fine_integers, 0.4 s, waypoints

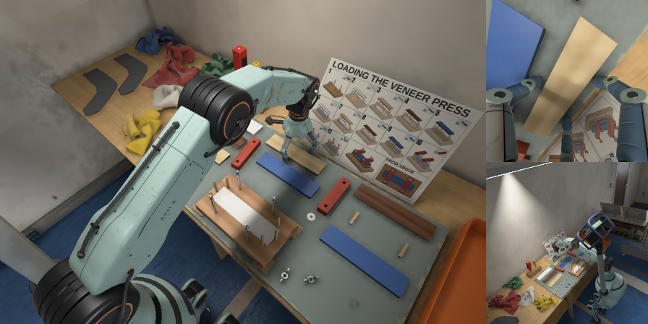R 629 11 38, 0 -1 -100, 100 -5 0, 91, tips 0 -53 147, 46 27 147, -46 27 147. Base. Camera 91 -270 741, 43 43 -79, 64 -76 -7
62896,1144,3815,22730,21608,-111,9081,0,-5328,14702,4630,2685,14658,-4615,2690,14689,0,0,0

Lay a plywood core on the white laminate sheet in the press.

62879,1206,3244,22726,21605,-87,8788,0,-4576,14701,4595,2689,14660,-4598,2680,14694,-11,-14,0
